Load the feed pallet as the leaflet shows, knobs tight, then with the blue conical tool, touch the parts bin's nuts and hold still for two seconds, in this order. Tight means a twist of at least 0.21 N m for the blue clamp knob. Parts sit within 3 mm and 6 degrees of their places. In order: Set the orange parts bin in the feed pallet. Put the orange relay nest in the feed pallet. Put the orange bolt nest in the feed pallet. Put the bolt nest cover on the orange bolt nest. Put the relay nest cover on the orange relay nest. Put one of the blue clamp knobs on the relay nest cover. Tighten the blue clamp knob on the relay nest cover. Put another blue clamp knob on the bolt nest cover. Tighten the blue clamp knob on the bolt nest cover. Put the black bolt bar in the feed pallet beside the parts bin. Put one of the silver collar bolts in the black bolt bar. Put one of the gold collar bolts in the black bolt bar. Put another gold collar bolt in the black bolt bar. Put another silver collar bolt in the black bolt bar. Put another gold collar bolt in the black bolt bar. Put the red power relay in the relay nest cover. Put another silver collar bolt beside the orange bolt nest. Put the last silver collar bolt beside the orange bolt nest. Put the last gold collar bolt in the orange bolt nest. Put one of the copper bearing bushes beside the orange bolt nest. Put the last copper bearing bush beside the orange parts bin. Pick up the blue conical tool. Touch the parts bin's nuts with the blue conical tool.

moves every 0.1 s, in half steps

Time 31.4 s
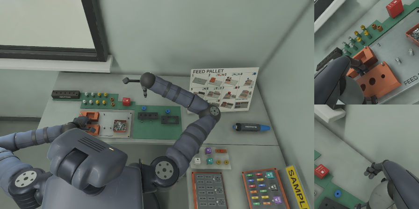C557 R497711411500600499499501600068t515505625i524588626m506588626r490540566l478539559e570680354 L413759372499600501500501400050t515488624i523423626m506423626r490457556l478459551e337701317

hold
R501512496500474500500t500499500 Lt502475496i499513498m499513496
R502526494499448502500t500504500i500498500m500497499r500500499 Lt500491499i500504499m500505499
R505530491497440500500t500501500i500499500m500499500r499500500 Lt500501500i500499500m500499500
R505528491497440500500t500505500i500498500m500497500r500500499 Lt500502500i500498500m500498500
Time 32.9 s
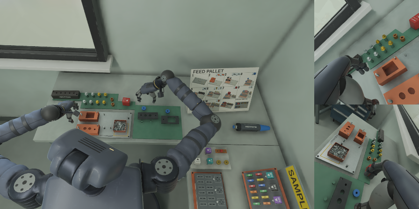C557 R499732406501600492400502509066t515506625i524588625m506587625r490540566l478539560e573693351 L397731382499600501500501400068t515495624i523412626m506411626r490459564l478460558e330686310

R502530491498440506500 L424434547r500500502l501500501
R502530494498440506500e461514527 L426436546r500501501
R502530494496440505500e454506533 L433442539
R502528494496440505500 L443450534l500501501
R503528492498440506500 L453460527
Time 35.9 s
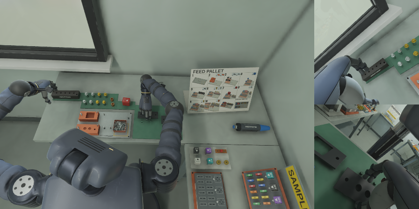C557 R501762401499599484504484401051t515510625i524576625m506576625r490540566l478539560e534697369 L373711397499600501500501400068t515495624i523412626m506411626r490460566l479461560e329679306

R500502497t500507499i500498499m500498499r500500499
R500482497497508500500t500509499i499497499m500498499r500500497l501501498
R501460498494518501500i500496499m500497499
R500444500494534501500t500507500i500495500m500495500r500500497l501500497
R492440497494548501500t500506499i500495500m500495499r500500497l500500498e546476493
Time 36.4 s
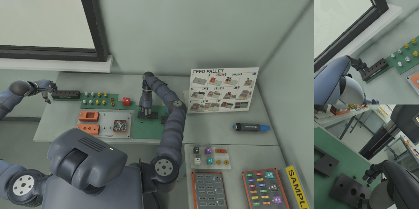C557 R501755401496598482489481402038t515519624i524572624m506572625r490540563l479540557e538695369 L373711397499600501500501400068t515495624i523412626m506411626r490460566l479461560e329679306

R481444492494554498500t500503501i500497501m500496501r500500503l500499502
R469454488494556498500t500502501i500497501m500497501
R454468484494556498500t499502501i500497501m500497501l500500503
R445484482493556499500t500505500i500495500m500495500
R442494480494556498500t500505500i500494500m500495500e539504483
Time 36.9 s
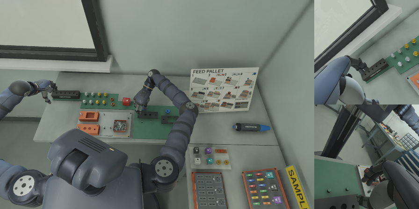C557 R490744397488597481442477422027t515524625i524566626m506566625r490540566l479539560e551693365 L373711397499600501500501400068t515495624i523412626m506411626r490460566l479461560e329679306

R440500479494558498500t500505500i500494500m500495500e540502481
R440500479494558498500t500505500i500494500m500495500e538504481
R440500479494556495500t500505500i500494500m500495500e536498480
R439500480494556495500t500505500i500494500m500495500e531492484
R439502480494556495500t500505500i500494500m500495500
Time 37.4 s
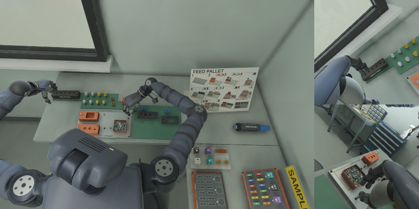C557 R474744392483597482409478465010t515532625i524557626m506558626r490540566l479539560e560692360 L373711397499600501500501400068t515495624i523412626m506411626r490460566l479461560e329679306

R440502479495556493500t500505500i500494500m500494500
R439500477496556492500t500505500m500494500
R438500479496556492500t500505500i500497499
R439500480496554492500t499505500e478436518
R448500482495546493500t500502499i500499499m500499499e468420521 L500500500
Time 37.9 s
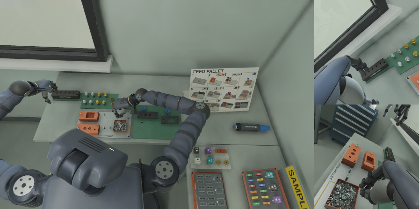C557 R457744387483598486403485517000t515539625i524550625m506550626r490540566l479539560e560682361 L373711397499600501500501400068t515495624i523412626m506411626r490460566l479461560e329679306

R458500485497536495500t501508497i499496499m500496498r500500498l500500498e455420521
R466500486497532495500t501514494i498493497m499493496r500500497l501500497e456432517
R466500486495532493500t501512496m499494497r500500497e458464515
R461500485496534492500t500502499i499499499m500499499r500500497l501501497e465508516
R460500486496536492500r500500497e473538515
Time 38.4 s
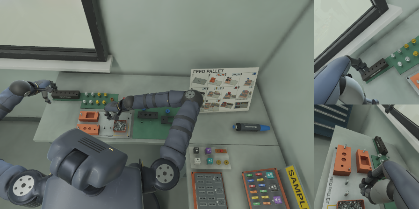C557 R446745382485598488412493548000t515542624i524550625m506549625r490540563l479539556e549670366 L373711397499600501500501400068t515495624i523412626m506411626r490460566l479461560e329679306

R454498487495542491500m500499500r500500497l500500498e458542518
R447498486494550488500r500501498l500501499 Le498496499
R438498482494554488500l500500499
R435498479494554488500m500499499
R438502479494554485500
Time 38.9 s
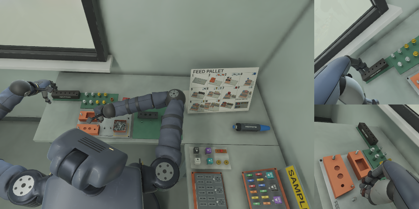C557 R431744378490599488443504582000t515541624i523550625m506549625r490541560l479540554e529677372 L373711397499600501500501400068t515495624i523412626m506411626r490460566l479461560e329679306

R439500480494554482500l500500501
R438500479492554484500r500500501
R438500479494554482500e379516486
R446506481495546483500e396540480
R461518487496534489500e425554479
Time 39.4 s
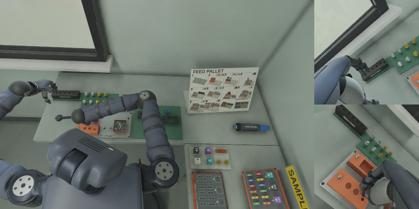C557 R415745373499599485490515598000t515541624i523550625m506550625r490541561l478540555e497681370 L373711397499600501500501400068t515495624i523412626m506411626r490460566l479461560e329679306

R479520494498522493500e458540485
R494510498e481518492
hold
hold
hold
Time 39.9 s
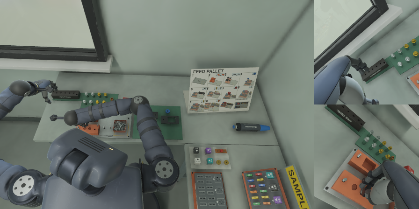C557 R412747372500599484500516599000t515541624i523550625m506550625r490541561l478540555e492687368 L373711397499600501500501400068t515495624i523412626m506411626r490460566l479461560e329679306

R524500509497476500500t500500501i501502500m500502500e543522511
R548500517494452501500t500486502i502511502m501516502r500500502l500500502
R560500521493442502500t500471501i501526502m501532501r500499504l500500503
R560498521495442503500t500470500i500529501m500532500r500499505
R556498519495444503500t500479499i499519499r500500502l500500502
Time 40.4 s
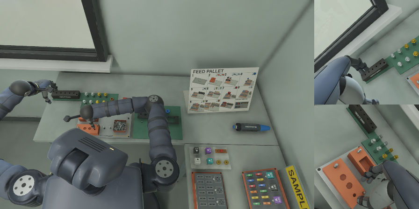C557 R424747376506598481461520590045t515516625i525574627m507579626r490540565l478540558e511689372 L373711397499600501500501400068t515495624i523412626m506411626r490460566l479461560e329679306

R555498518493444502500i499513498m499509499r500500501
R556498519492442504500
R558498520493442505500m500501500l501499501
R558500520495444506500
R556500519495444506500e563500488
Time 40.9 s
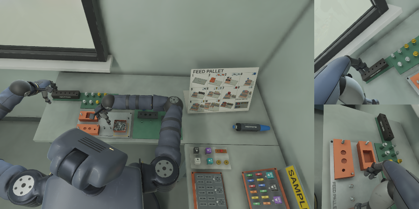C557 R440747381513597481420522556066t515506625i524587625m506587625r490540566l479539559e534690371 L373711397499600501500501400068t515495624i523412626m506411626r490460566l479461560e329679306

R556498519493444505500
R556498519492444507500
R558500520494444508500
R559500519495442509500
R559498519495442509500
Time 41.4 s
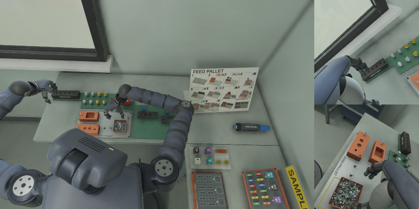C557 R456746386516597483402517505066t515506625i524587625m506587625r490540566l479539560e546693367 L373711397499600501500501400068t515495624i523412626m506411626r490460566l479461560e329679306

R559498519493444509500
R556498519494444511500
R556500519494444511500
R558500520494444511500
R559500519494444511500e488500506
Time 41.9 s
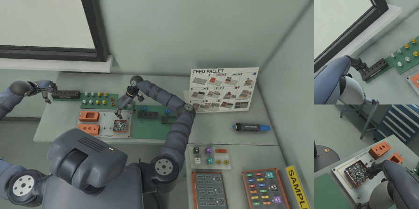C557 R472746391514598486412506453066t515506625i524587625m506587625r490540566l479539560e547697366 L373711397499600501500501400068t515495624i523412626m506411626r490460566l479461560e329679306

R558500517496444512500e488488509
R556498519494444513500e487486507
R558498520494444513500
R558500520494444513500
R556506519494444513500
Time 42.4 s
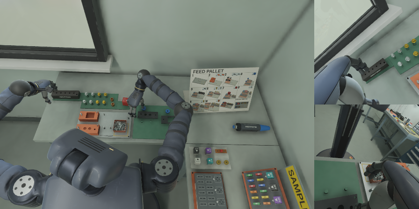C557 R488746397507599486448492415066t515506625i524587625m506587625r490540566l479539560e544695367 L373711397499600501500501400068t515495624i523412626m506411626r490460566l479461560e329679306

R555512518495444516500e476486511
R549526516495446516500e474472513
R540538514496448515500e467486512
R525544510497456513500e468506508
R512542504497466510500
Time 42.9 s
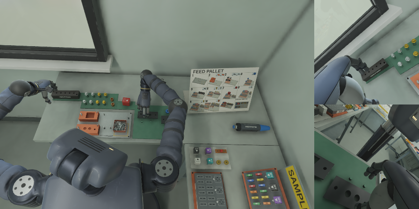C557 R499753400499599483496483402066t515506625i524587625m506587625r490540566l479539560e537693370 L373711397499600501500501400068t515495624i523412626m506411626r490460566l479461560e329679306

R504526501499482504500
hold
hold
hold
R498508503512504497500
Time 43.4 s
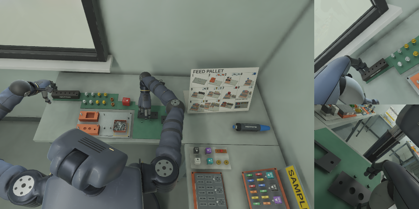C557 R500757400498598483504483402066t515506625i524587625m506587625r490540566l479539560e535694370 L373711397499600501500501400068t515495624i523412626m506411626r490460566l479461560e329679306

R495516503521510496500
R497520500515508497500
R501524498
R501522498
R500516500
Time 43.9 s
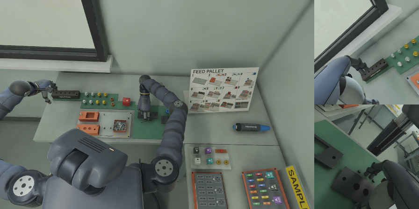C557 R500762401501600493499493400066t515506625i524587625m506587625r490540566l479539560e538696369 L373711397499600501500501400068t515495624i523412626m506411626r490460566l479461560e329679306

R500508497
R501502493
R501502488
R501502486
R501502486
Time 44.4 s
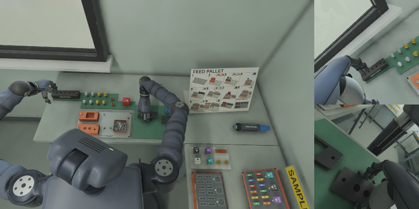C557 R500763399501600493499493400067t515505624i524587625m506587625r490540566l479539560e540696368 L373711397499600501500501400068t515495624i523412626m506411626r490460566l479461560e329679306

R500502487
R500502487t500502500
R500502487499500502500
R500502490t500503500
R501502493
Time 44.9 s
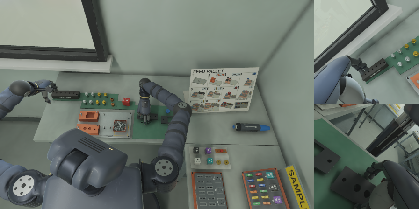C557 R499763396500600494499494400067t515505624i524587625m506587625r490540566l479539560e543696367 L373711397499600501500501400068t515495624i523412626m506411626r490460566l479461560e329679306

hold
Rt500504500
R500500503
R501498506500500500500e495492503
R501500506507500501500
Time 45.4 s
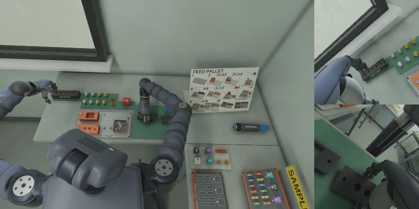C557 R500763396500600494499494400065t515507624i524587625m506587625r490540566l479539560e543696367 L373711397499600501500501400068t515495624i523412626m506411626r490460566l479461560e329679306

R502500504513500500500t500501500
R502498501510500500500t500499500
Rt500498500
hold
hold
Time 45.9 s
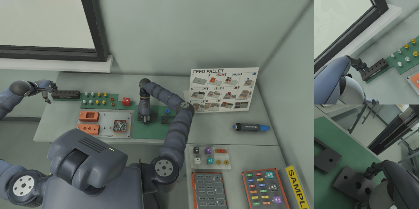C557 R500763397500600500499500400065t515507624i524587625m506587625r490540566l479539560e546694367 L373711397499600501500501400068t515495624i523412626m506411626r490460566l479461560e329679306

R500500503500498500500
R500500503500496500500t500505500i500495500m500496500
R500500500500496500500i500494500m500495500
R500500500t500505500i500495500m500495500
Rt500504500i500495500m500495500
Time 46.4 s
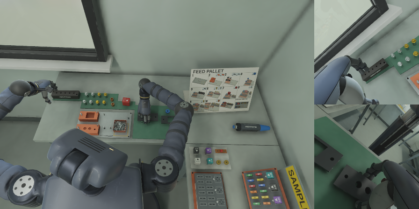C557 R500763397500600500501500400056t515511624i524582625m506583625r490540566l479539560e545694367 L373711397499600501500501400068t515495624i523412626m506411626r490460566l479461560e329679306

Rt500504500i500495500m500495500
Rt500499500i500500501m500495500
Rt500504500i500499500m500499500
Rt501512499i499495499m500497499r500501498l500500498
Rt501519498i499492499m500494498r500500497
Ri499492499m500492498l501500497
